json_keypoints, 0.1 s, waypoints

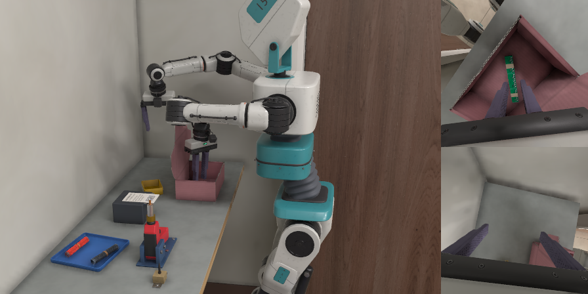R 593 -213 210, 0 -27 -96, -99 -14 4, 128. L 388 -60 57, 8 -5 -100, 58 81 0, 30. Base. Camera -150 1700 757, 24 -92 -30, -97 -25 0
{"right": {"points": [593.0, -180.9, 325.6, 666.4, -203.1, 207.3, 519.9, -223.8, 212.9]}, "left": {"points": [378.8, -53.9, 176.2, 402.4, -39.7, 56.7, 373.3, -80.5, 56.6]}, "base": [0.0, 0.0, 0.000]}

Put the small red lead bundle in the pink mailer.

{"right": {"points": [592.5, -181.0, 325.6, 666.1, -203.5, 207.5, 519.7, -224.3, 212.9]}, "left": {"points": [378.1, -36.6, 197.6, 403.0, -20.9, 78.2, 371.0, -64.5, 78.0]}, "base": [-0.2, 0.1, 0.000]}
